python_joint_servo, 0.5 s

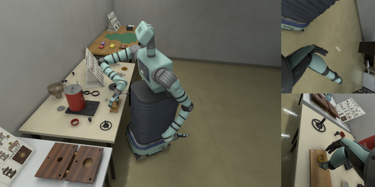R joints 82 32 -95 123 56 -99 133, 379 11 765, 0 0 -100, 95 31 0, 41, tips 13 12 105, 18 66 105, 4 66 105. L joints -30 17 0 84 58 -136 -2, -131 397 584, -89 45 6, 31 50 81, 81, tips 13 10 103, 18 -89 104, 3 -90 105. Torso joints 187. Base. Camera 597 922 1633, -35 -70 -62, -91 41 5
right.servo_j([1.425, 0.554, -1.655, 2.154, 0.976, -1.729, 2.316])
right.gripper.move(0.041)
right.move_thumb(0.013, 0.012, 0.105)
right.move_index(0.018, 0.066, 0.105)
right.move_middle(0.004, 0.066, 0.105)
left.servo_j([-0.525, 0.293, 0.000, 1.470, 1.017, -2.380, -0.034])
left.gripper.move(0.081)
left.move_thumb(0.013, 0.010, 0.103)
left.move_index(0.018, -0.089, 0.104)
left.move_middle(0.003, -0.090, 0.105)
torso.move(0.187)
base.move(0.000, 0.000, 0.000)

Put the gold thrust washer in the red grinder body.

right.servo_j([1.407, 0.539, -1.686, 2.111, 0.925, -1.684, 2.305])
left.servo_j([-0.522, 0.294, -0.002, 1.462, 1.014, -2.375, -0.036])
torso.move(0.188)
